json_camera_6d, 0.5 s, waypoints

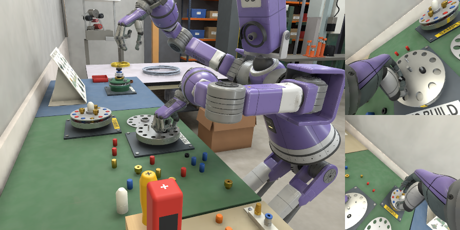R -156 -256 967, -2 94 34, -88 15 -46, 34, tips 15 22 124, 23 71 125, 6 71 125, -10 40 66. L -28 68 951, -2 94 34, 89 -14 43, 4, tips 18 -32 107, 18 -59 108, 7 -44 68, -10 -42 60. Base. Camera 436, 2 -94 -34
{"right": {"position": [-0.156, -0.256, 0.967], "rotation": [0.480, 0.312, -0.820, -0.877, 0.146, -0.457], "gripper": 0.034, "thumb": [0.015, 0.022, 0.124], "index": [0.023, 0.071, 0.125], "middle": [0.006, 0.071, 0.125], "ring": [-0.010, 0.040, 0.066]}, "left": {"position": [-0.028, 0.068, 0.951], "rotation": [-0.454, -0.316, 0.833, 0.891, -0.137, 0.434], "gripper": 0.004, "thumb": [0.018, -0.032, 0.107], "index": [0.018, -0.059, 0.108], "middle": [0.007, -0.044, 0.068], "ring": [-0.010, -0.042, 0.060]}, "base": [0.000, 0.000, 0.000]}

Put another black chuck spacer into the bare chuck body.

{"right": {"position": [-0.156, -0.255, 0.967], "rotation": [0.480, 0.312, -0.820, -0.877, 0.147, -0.457], "gripper": 0.034, "thumb": [0.015, 0.021, 0.124], "index": [0.024, 0.070, 0.125], "middle": [0.006, 0.071, 0.125], "ring": [-0.010, 0.040, 0.067]}, "left": {"position": [-0.017, 0.051, 0.932], "rotation": [-0.505, -0.307, 0.806, 0.863, -0.154, 0.482], "gripper": 0.014, "thumb": [0.017, -0.024, 0.107], "index": [0.017, -0.068, 0.108], "middle": [0.007, -0.044, 0.070], "ring": [-0.010, -0.041, 0.062]}, "base": [0.000, 0.000, 0.000]}
